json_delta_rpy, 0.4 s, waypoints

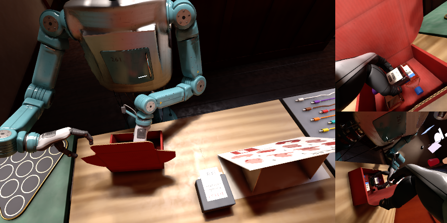R 478 -171 201, 19 49 -85, -54 78 33, 62, tips 15 8 124, 21 85 126, 4 85 125. L 439 7 69, 0 -26 -97, -100 0 0, 50, tips 15 -13 124, 21 -78 125, 4 -78 126. Base. Camera 766 171 808, -57 -2 -82, 5 100 -6

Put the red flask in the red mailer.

{"right": {"thumb": {"thumb_x": 0.1, "thumb_y": 0.4, "thumb_z": 0.0}, "index": {"index_x": -0.1, "index_y": 0.4, "index_z": 0.0}, "middle": {"middle_x": 0.0, "middle_y": 0.2, "middle_z": 0.0}}, "left": {"position": {"x": -0.6, "y": 0.3, "z": -23.9}, "rotation": {"roll": 0.0, "pitch": -0.1, "yaw": 0.0}, "grip": 0.36, "thumb": {"thumb_x": 1.4, "thumb_y": -22.3, "thumb_z": -3.3}, "index": {"index_x": -0.4, "index_y": 14.2, "index_z": -2.2}, "middle": {"middle_x": 0.2, "middle_y": 8.1, "middle_z": -1.6}}, "base": {"forward": 0.0, "left": 0.2, "turn_left": 0.0}}
